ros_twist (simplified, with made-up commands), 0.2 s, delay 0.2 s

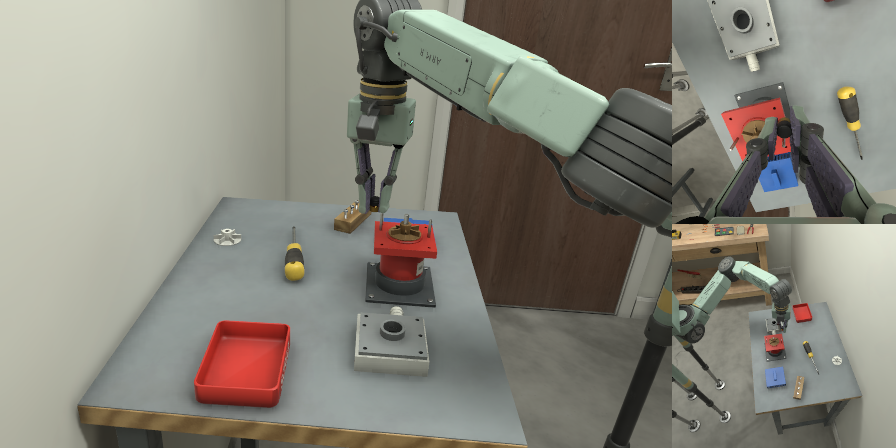R 665 -115 165, -1 0 -100, 91 -41 -1, 13. Base. Camera 804 616 473, -10 -90 -43, -99 9 4

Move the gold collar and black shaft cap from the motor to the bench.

twist: {linear: {x: 0.126, y: 0.052, z: -0.184}, angular: {x: 0.00, y: 0.00, z: 0.00}}
gripper: {position: 0.000}
cmd_vel: {linear: {x: 0.000, y: 0.000}, angular: {z: 0.00}}
